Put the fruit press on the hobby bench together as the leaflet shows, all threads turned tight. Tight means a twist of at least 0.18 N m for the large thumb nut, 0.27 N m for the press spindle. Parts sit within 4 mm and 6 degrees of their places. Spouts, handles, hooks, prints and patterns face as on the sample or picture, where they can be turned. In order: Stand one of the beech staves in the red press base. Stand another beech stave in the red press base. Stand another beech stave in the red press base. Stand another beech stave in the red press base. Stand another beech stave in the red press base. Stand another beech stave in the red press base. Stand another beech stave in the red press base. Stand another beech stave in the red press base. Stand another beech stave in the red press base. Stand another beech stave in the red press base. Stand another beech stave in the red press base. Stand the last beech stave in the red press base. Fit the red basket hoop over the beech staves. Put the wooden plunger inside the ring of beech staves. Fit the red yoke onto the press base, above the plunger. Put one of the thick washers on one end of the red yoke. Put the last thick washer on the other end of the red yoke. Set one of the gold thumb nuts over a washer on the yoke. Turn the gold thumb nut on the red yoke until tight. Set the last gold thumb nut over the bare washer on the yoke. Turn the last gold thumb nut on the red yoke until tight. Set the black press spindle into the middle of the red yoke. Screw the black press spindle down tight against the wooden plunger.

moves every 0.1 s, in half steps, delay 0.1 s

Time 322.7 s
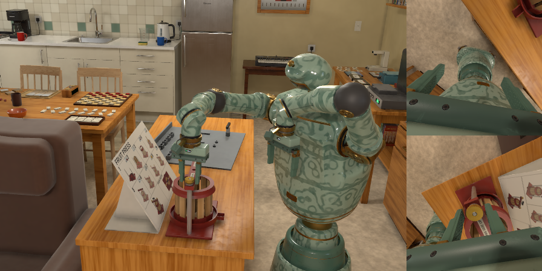C520 R492653566500600501401500517041e512603635 L571649589500600500449500586110e602570528

R502498501503386500500
R500500500503386500500
R500500500502384501500
R500498500500384500500
R502498501502386501500
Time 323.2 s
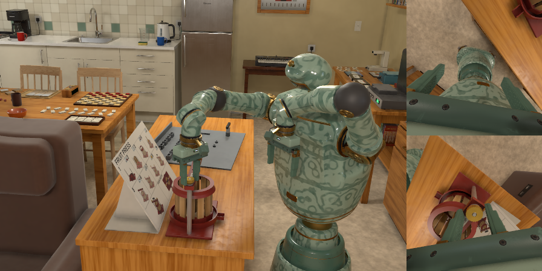C520 R492653566500600500436500424041e512601635 L571649589500600500449500586110e602570528

R502498501502388501500
R502500501503398500500
R499498502503416500500
R500498500500450500500
R502498501500480500500
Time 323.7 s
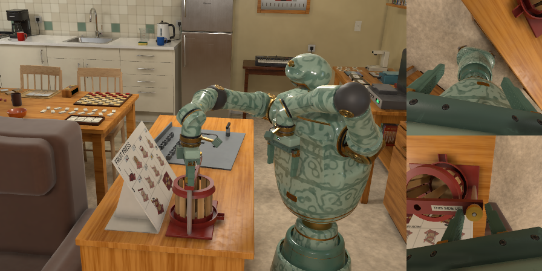C520 R492653566500600500516500401041e513599635 L571649589500600500449500586110e602570528

hold
hold
R501500498500526500460e499510502
R501500498498556499500
R502500501498586499500
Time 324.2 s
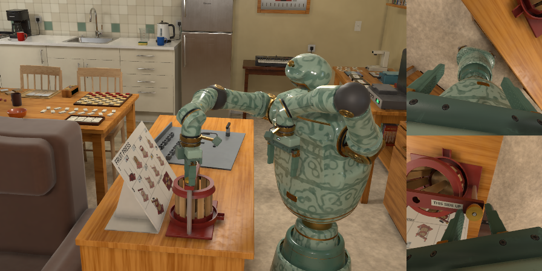C520 R492652566500600500525500403031e513600635 L571649589500600500449500586110e602570528

R502500501497604500500
R502500501497614500500
R502500501498618499500
R502500501498618499500
R502500501497616500500
